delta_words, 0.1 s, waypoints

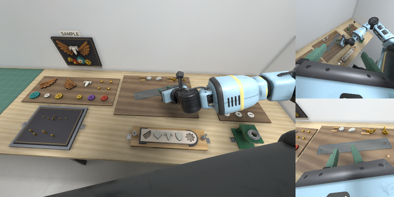R 86 445 421, -31 54 78, 93 0 37, 39. L -117 5 206, 65 64 41, 53 0 -85, 110. Base. Head -11 51. Camera 534, 0 78 63, 100 0 0

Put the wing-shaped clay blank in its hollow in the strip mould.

R left 3 away 40 cw 14 L right 0 tipaway 0 B500500500 E497498
